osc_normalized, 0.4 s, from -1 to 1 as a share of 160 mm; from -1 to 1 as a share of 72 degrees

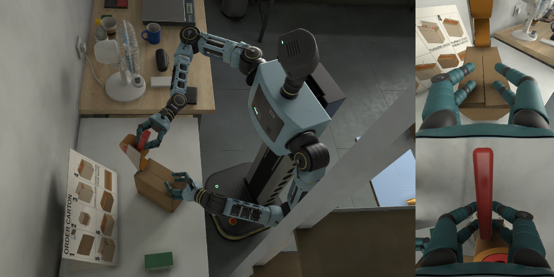R 587 -61 403, 81 59 0, 58 -79 22, 15, tips 18 -15 131, 19 16 131, -19 16 130, -19 -14 130. L 510 43 211, 50 -78 -37, -84 -54 0, 32, tips 19 24 131, 19 -24 131, -19 -25 131, -19 24 131. Base. Camera 719 558 1489, -28 -44 -85, -91 39 10

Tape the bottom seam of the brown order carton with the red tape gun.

[-0.215, 0.299, -0.040, -0.059, -0.045, -0.002, 1.00, 0.000, 0.000, 0.000, 0.000, 0.000, 0.000, 0.000, 0.000, 0.000, 0.000, 0.000, 0.000, 0.000, 0.000, 0.000, 0.000, 0.000, 0.000, 0.42, 0.000, 0.000, 0.000, 0.000, 0.000, 0.000, 0.000, 0.007, -0.004, 0.000, 0.000, 0.000, 0.000, 0.000, 0.000]
